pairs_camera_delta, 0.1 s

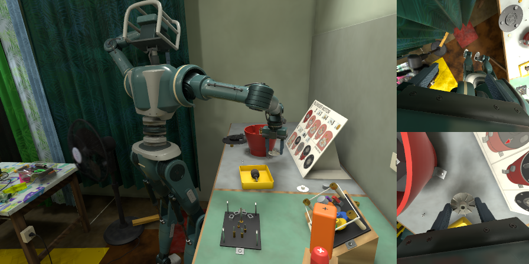R 374 93 1142, 8 95 31, 85 9 -51, 55. L -222 -422 1436, 8 95 30, 69 17 -70, 110. Base. Camera 541, -8 -95 -30

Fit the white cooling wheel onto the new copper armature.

R: position x=-4 y=-44 z=-3 rotation rx=-0.7 ry=-8.5 rz=-2.9 grip=-4 | L: position x=+0 y=+0 z=+0 | base forward=+0 left=+0 turn_left=+0.0
